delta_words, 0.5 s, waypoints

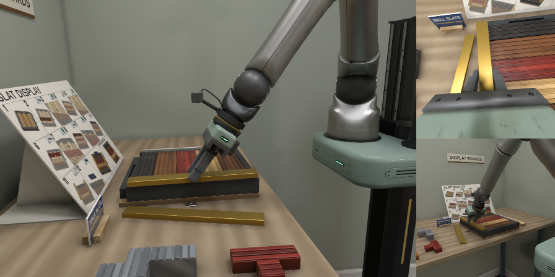R -38 233 649, -58 81 -6, -9 1 100, 31. Base. Camera 1150, -1 23 97, 100 3 0

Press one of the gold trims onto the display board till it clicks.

R left 4 down 18 tipaway 0 close 31 B500501500
